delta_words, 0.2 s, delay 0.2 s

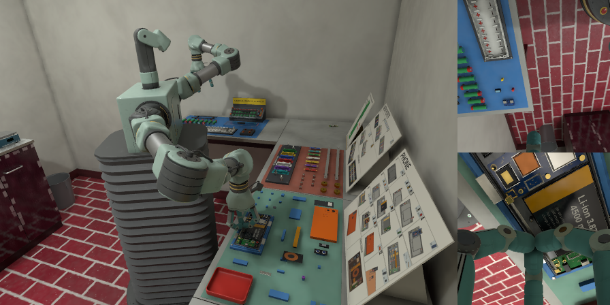R 8 619 751, 2 100 0, 18 0 -98, 1, tips 0 -8 133, 8 5 133, -7 4 132. L -191 327 1655, 0 100 0, 4 0 -100, 142, tips 0 82 147, 71 -41 147, -71 -41 147. Base. Camera 1450, -3 42 91, 100 6 0

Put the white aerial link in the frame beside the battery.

R down 6 tipnear 1 close 1t500502498i497498498m500499500 L right 0 B500500500
